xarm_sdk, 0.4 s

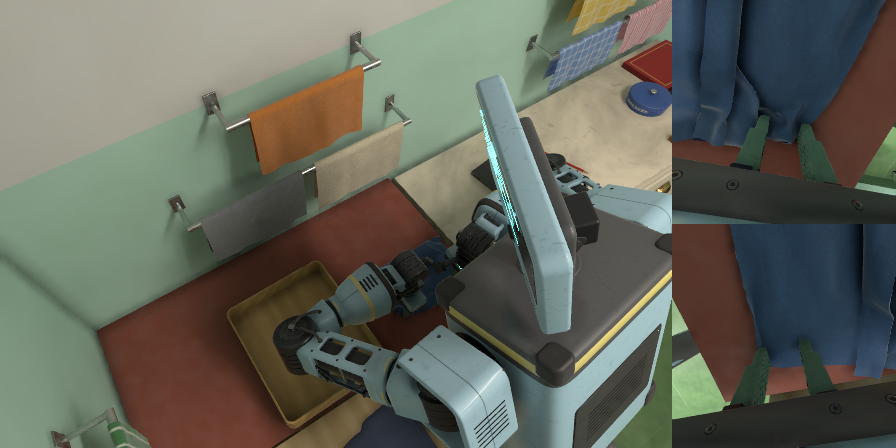R 272 -102 17, -1 1 -100, 100 -9 -1, 33. L 315 73 16, -1 1 -100, -100 9 1, 32. Base. Camera -16 511 1220, 45 -32 -83, -61 -79 -3
right.set_servo_cartesian([271.7, -102.4, 16.6, -179.7, -0.3, 84.6])
right.set_gripper_position(256)
left.set_servo_cartesian([315.1, 73.0, 16.4, 179.5, 0.4, -94.9])
left.set_gripper_position(250)
base.move(0.0, 0.0, 0.0)

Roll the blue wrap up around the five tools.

right.set_servo_cartesian([271.6, -102.4, 13.6, -179.6, -0.4, 84.6])
left.set_servo_cartesian([314.3, 73.4, 14.1, 179.5, 0.4, -94.9])
base.move(0.1, 0.1, 0.0)
